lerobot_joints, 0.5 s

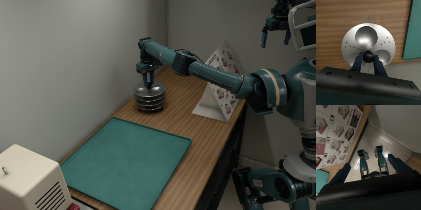R joints 136 17 -96 91 -46 97 -105, 352 -17 326, 0 0 -100, 0 -100 0, 110. L joints -54 123 38 52 -63 86 -166, 487 581 145, 0 1 -100, -48 88 1, 30. Torso joints 253. Base. Camera -716 774 809, 82 -16 -55, -22 -97 -5
{"right_j1.pos": 136.3, "right_j2.pos": 16.7, "right_j3.pos": -96.2, "right_j4.pos": 91.3, "right_j5.pos": -45.5, "right_j6.pos": 96.6, "right_j7.pos": -105.2, "right_grip.pos": 100, "left_j1.pos": -53.6, "left_j2.pos": 122.9, "left_j3.pos": 37.5, "left_j4.pos": 51.5, "left_j5.pos": -63.0, "left_j6.pos": 86.5, "left_j7.pos": -166.4, "left_grip.pos": 27, "t1.pos": 253.0, "forward.pos": 0.0, "left.pos": 0.0, "turn_left.pos": 0.0}

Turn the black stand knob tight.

{"right_j1.pos": 136.3, "right_j2.pos": 16.7, "right_j3.pos": -96.2, "right_j4.pos": 91.3, "right_j5.pos": -45.5, "right_j6.pos": 96.6, "right_j7.pos": -105.2, "right_grip.pos": 100, "left_j1.pos": -53.3, "left_j2.pos": 123.1, "left_j3.pos": 36.6, "left_j4.pos": 51.6, "left_j5.pos": -62.4, "left_j6.pos": 86.1, "left_j7.pos": -159.5, "left_grip.pos": 38, "t1.pos": 253.0, "forward.pos": 0.0, "left.pos": 0.0, "turn_left.pos": 0.0}
